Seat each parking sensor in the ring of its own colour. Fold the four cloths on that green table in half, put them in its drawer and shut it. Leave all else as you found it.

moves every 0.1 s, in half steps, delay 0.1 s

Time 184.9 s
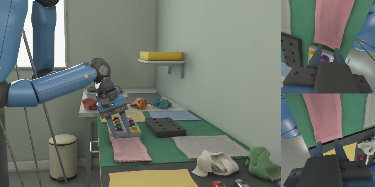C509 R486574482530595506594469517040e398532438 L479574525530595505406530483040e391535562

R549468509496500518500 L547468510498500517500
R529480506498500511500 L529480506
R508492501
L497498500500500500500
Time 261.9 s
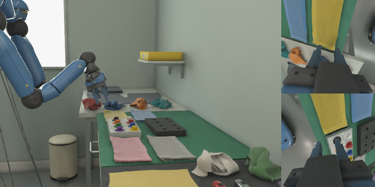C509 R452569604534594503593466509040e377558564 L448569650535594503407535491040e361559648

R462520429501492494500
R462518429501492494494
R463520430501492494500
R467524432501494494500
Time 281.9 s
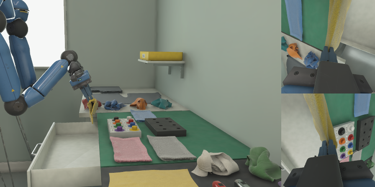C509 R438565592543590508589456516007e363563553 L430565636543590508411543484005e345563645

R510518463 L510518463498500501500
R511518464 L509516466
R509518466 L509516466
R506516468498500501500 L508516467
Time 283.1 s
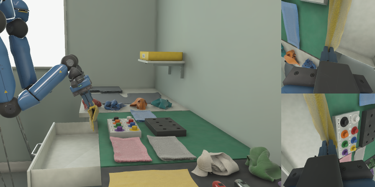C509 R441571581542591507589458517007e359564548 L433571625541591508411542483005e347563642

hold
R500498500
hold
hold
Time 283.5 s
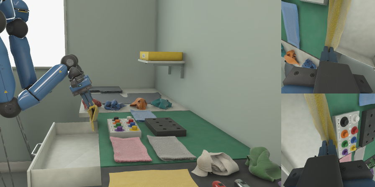C509 R441571581542591507589458517007e359564548 L433571624541591508411542483005e347563642

hold
hold
hold
hold
R497514500501500502500 L498514501498500501500
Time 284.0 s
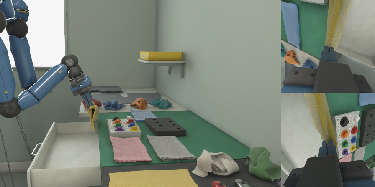C509 R441571581542591507589458517007e359564548 L433571624541591508411542483005e347563642

R497528500501500504500 L496528501498500504500
R496534498499500506500 L494534499
R497532500 L497534500501500504500
R503530500500500503500 L503530500
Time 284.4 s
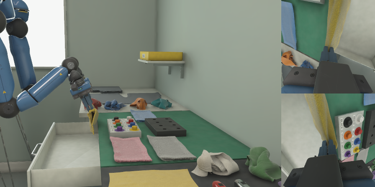C509 R441576581539592507590460517007e357565547 L432576624540592507410540483005e345564643

R508528501500500503500 L508528501500500503500
R511528502500500503500 L511528502
R508528501 L510528503498500501500
R500530500500500503500 L501530502
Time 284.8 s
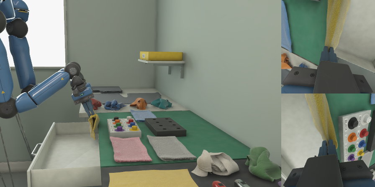C509 R442582581537593507591462517007e356565546 L434582625537593507409538483005e344564643

R492534499 L493532498500500503500
R489534498 L489534498
R489532498498500501500 L486534498
R483530498 L482530496
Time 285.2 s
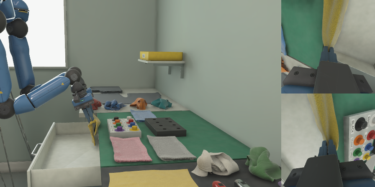C509 R441590581536593507592464517007e353565545 L433590625536593507408536483005e342564644

R478528497502500499500 L478528497
R474526495 L475526496
R472526493500500497500 L474526495500500497500
R474526495 L474526495
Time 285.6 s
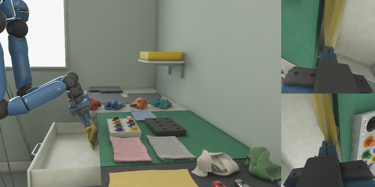C509 R437596580536593507592464517007e347565542 L429596624536593507408536483005e336565646

R472526496500500497500 L472526496500500497500
R472526496500500497500 L472524496
R471524494500500497500 L471524494500500497500
R471524494 L471526494
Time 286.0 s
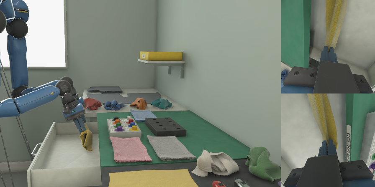C509 R431602579538592507591462517007e340565538 L423602623538592507409538483005e328565648

R471524494500500497500 L472524496500500497500
R474524495 L472524496
R474524495 L472524496
R474522495500500497500 L474522495500500497500
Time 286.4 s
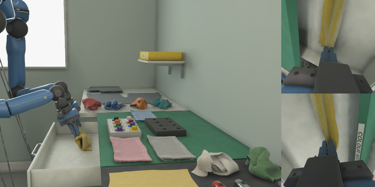C509 R425608578539592507590460517007e333564534 L416608622539592508410540483005e322565651

R475520496 L475520496
R475518496 L476518495500502497500
R474518495502500499500 L474518495
R468518494 L468516494
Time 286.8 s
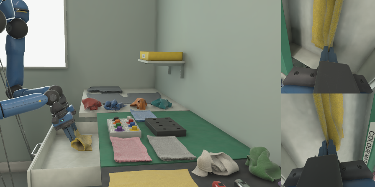C509 R419612577541591507590459517007e327562530 L411612621541591508410542484005e317564655

R465514494 L466514495
R478506497 L478508497
L492502499
hold
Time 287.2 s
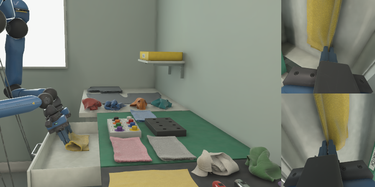C509 R413615576541591508589458516007e323560526 L404615620541591508411542484005e313563658

hold
hold
hold
R490498497497500510500 L490498497497500510500
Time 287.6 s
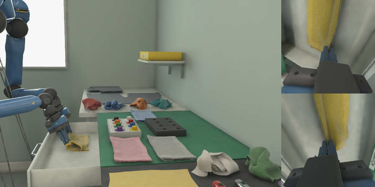C509 R413615576541591508589458516007e323560526 L405615619541591507410542484005e313563658

R482496496496500521500 L482496496497500520500
R478496497497500520500 L479496496496500518500
R475498496498500511500 L478498497498498511500
R474500495498500507500 L473500498499498508500
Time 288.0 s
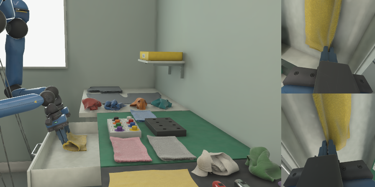C509 R410615575531595506593468517007e324561527 L401615619532595505407532483005e314564657

R475500496498500507500 L472500496499500508500
R485500496 L483500498
hold
R500500500
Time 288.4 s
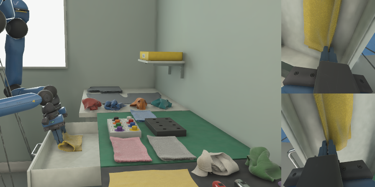C509 R405615574527596505595472517007e323560526 L396615618527596505406528482005e313564658

hold
hold
R500498500500500500519 L499500498500500500521
hold
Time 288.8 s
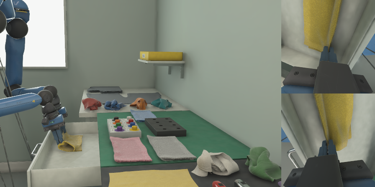C509 R405615574527596505595472517007e323560526 L397615618527596505405527482005e314564658

hold
hold
hold
R500500500
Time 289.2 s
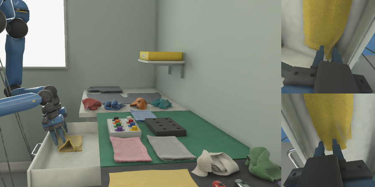C509 R405615574527596505595473517026e323560526 L397615618527596505405527482026e314564658

R500498500 L500498500
R497490500500500503500 L496490501500500503500
R492482499 L492482499
R492480499501500504500 L492478499500500503500
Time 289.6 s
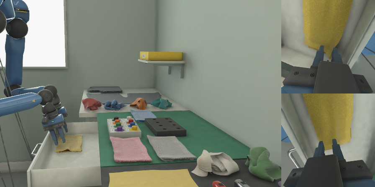C509 R405614574526596505595473517026e323560526 L396614618526596505405527482026e314564658

R492478499499500506505 L492476499499500506505
R497470500 L499468498
R503462500500500500509 L503462500500500500509
R506458501 L506460501500500500500
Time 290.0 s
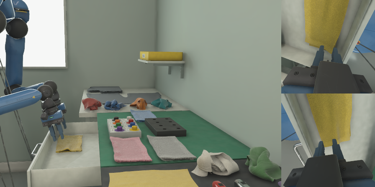C509 R403608574524597504595476517026e324561526 L395608618524597504405524482026e314564657

R508458501 L510458503
R525458504 L525458506
R543460508 L542460509502500499500
R550462510499500498500 L550462507
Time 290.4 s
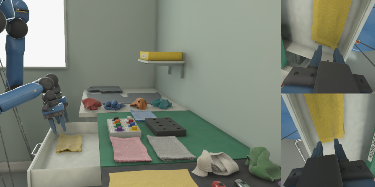C509 R406599574524597505595476517035e327562529 L398599618524597504405524482035e318564655

R547464510500500497500 L548464507500500497500
R529478506 L529478506
R508492501
L500498500
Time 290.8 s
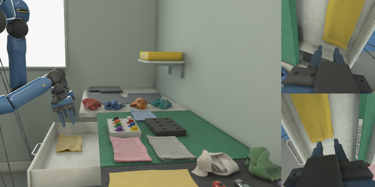C509 R415592576525597505595474517035e336564536 L407592620525597504405525482035e326565650

hold
R500500500
hold
R503500500
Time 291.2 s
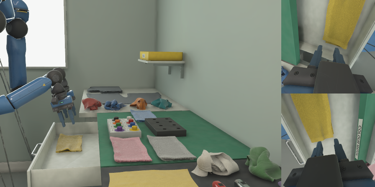C509 R415592576525597505595474517035e336564536 L407592620525597505405526482035e326565650

L500500500
R500500500
hold
L502500499
hold
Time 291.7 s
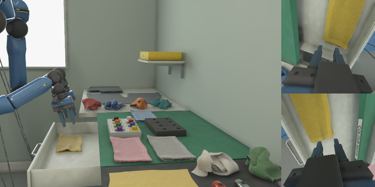C509 R415592576525597505595474517035e336564536 L407592620525597505405526482035e326565650

R509490506499500498500 L509490506502500499500
R526474515501500494500 L525474516502500496500
R540462523502500493500 L538462524500500493500
R544458525502500493500 L543458528501500492500
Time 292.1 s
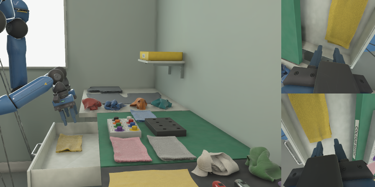C509 R418589577527596505595472517035e339565537 L410589621527596505405527483035e328565649

R542458526500500493500 L542458526502500493500
R541458525500500493500 L542458526502500493500
R547462530501500494500 L547462533501500494500
R557468540 L555468541
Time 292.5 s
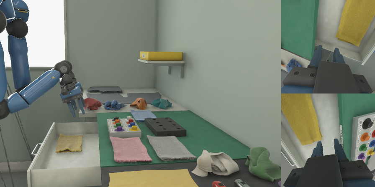C509 R427580583532595506593467517035e350565544 L419580627532595506407532483035e335565646

R565474547 L563474548
R567474550500500503500 L567476550500500503500
R566474548 L567474550
R566474548500500503500 L566474548501498502500
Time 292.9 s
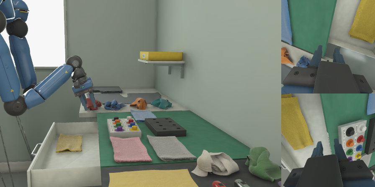C509 R441574593532595506593467517035e365563554 L432574637532595505407533483035e348563645

R565474547 L564474549501498502500
R565472547 L564472549501500502500
R569476543500500503500 L568476544500500503500
R574482535500500507500 L574484535498500507500
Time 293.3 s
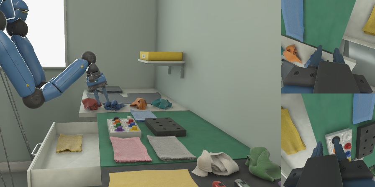C509 R455568603531595505593469517035e381556564 L447568648530595506406531483035e364558647

R578488527500500510500 L578488527499500508500
R579488526499500508500 L579488526500500510500
R579488526499498508500 L579486526500500510500
R576488525499500508500 L576486525499500508500
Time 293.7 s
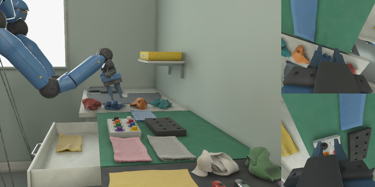C509 R472565610524597504595476517035e397545572 L464566655524597505405524482035e381549650

R576486525499500508500 L576488525499500508500
R578486527499500508500 L578488527499500508500
R563490521500500507500 L560488520498500507500
R529496508 L529494508
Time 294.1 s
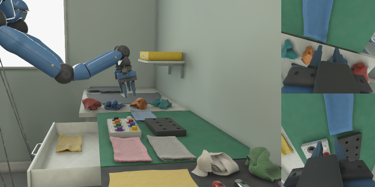C509 R489563616517599503597483518035e412527578 L481563661516599503403516482035e397533654

R506498501
hold
hold
hold
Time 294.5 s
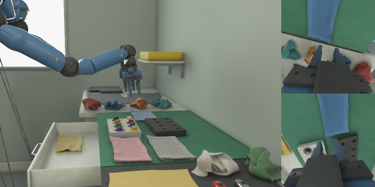C509 R493562618515599503597485518035e416522579 L485562662515599503403515482035e400529655

R500502500
R500510500e500510500 L500510500e500510500
R500524500e500524500 L500524500e500526500
R497540500e500538500 L500540500e500540500
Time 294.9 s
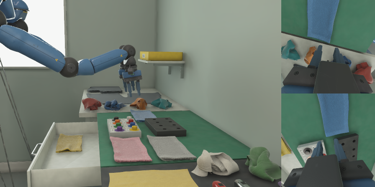C509 R493563618515599503597484518035e415523579 L485563662515599503403515482035e400530655

R500550500e498544501 L500548500e497544500
R500550500e500542500 L500548500e497544500
R500542500e500540500 L500542500e499542498
R500538500e500540500 L499538498e500542500
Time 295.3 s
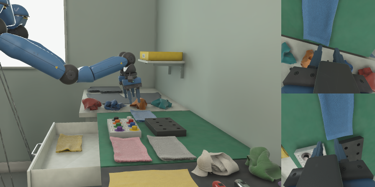C509 R493573618515599503597484518035e415532579 L485573662515599503403515482035e400539654

R499534498e501540502 L497534500e500542500
R497524500e501534502 L498524501e503536500
hold
hold
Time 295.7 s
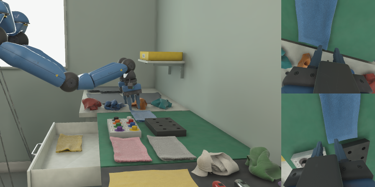C509 R493581617515599503597485518035e415541579 L484581662515599503403515482035e400548655

R500498500 L499498498
hold
hold
R504520495498500504500 L505520504500500503500
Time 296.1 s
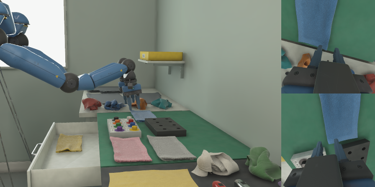C509 R493581618515599503597484518035e415541579 L484581662515599503403515482035e400548654

R507538492498500507500 L509540508499500506500
R508546491498500507500 L510546510499500506500
R508542491499500506500 L510542507499500506500
R505530494 L505530504
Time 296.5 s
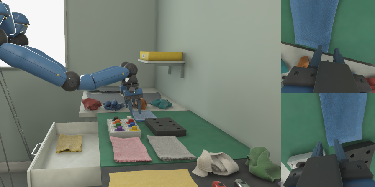C509 R494588616511599502598489518035e417539579 L486588664512599502402512482035e401547655

R500520497 L501520502
R499516498 L497516500
R500516500 L500516500
R500516500 L500516500
